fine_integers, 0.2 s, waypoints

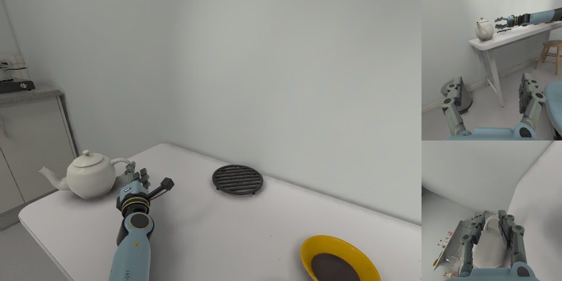R 612 -237 96, 99 11 12, 15 -42 -90, 29. L 453 353 -20, 37 -92 -10, -91 -34 -24, 104. Camera 20 -361 441, 90 -17 -40, -18 -98 0
61244,-23684,9627,-14479,8041,-15190,2903,45316,35344,-1994,14797,-12889,15897,10400

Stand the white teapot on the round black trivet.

61946,-23132,9185,-15829,6523,-14914,2900,45403,35419,-1739,14775,-12914,15929,10400
